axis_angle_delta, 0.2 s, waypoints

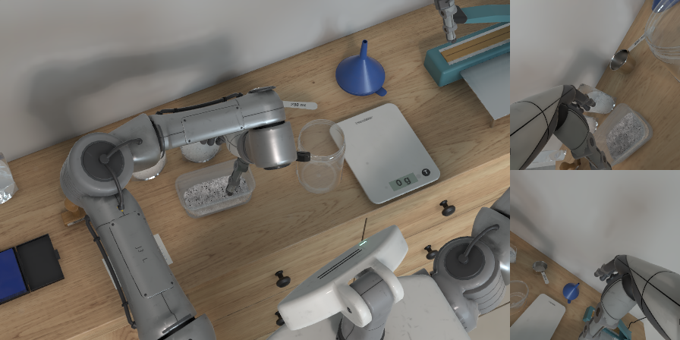R 520 -386 433, 0 0 -100, 100 0 0, 104, tips 9 -10 133, 25 112 135, 7 113 135, -11 113 131. L 566 8 124, 4 40 -92, -99 11 0, 104, tips 9 10 133, 25 -112 135, 6 -113 135, -11 -113 131. Camera -287 297 1591, 48 -20 -86, -41 -91 -2

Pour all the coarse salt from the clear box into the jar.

right position: 0.0 0.0 0.0; rotation: -0.69 -0.72 -0.08 0.1
left position: 0.0 0.6 -1.8
